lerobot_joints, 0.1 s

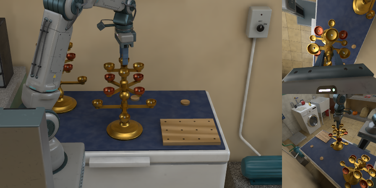R joints 56 15 25 99 -7 68 46, 437 -272 342, 0 0 -100, 97 25 0, 29. Torso joints 605. Base. Camera -1047 -278 1019, 87 -4 -49, -4 -100 1
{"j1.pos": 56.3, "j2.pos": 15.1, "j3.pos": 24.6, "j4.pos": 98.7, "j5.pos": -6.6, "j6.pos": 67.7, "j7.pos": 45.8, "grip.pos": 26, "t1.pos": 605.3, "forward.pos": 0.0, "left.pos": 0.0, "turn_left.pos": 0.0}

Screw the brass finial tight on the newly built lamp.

{"j1.pos": 51.9, "j2.pos": 15.1, "j3.pos": 19.5, "j4.pos": 98.5, "j5.pos": -5.5, "j6.pos": 68.0, "j7.pos": 72.2, "grip.pos": 18, "t1.pos": 605.2, "forward.pos": 0.1, "left.pos": -0.1, "turn_left.pos": 0.0}
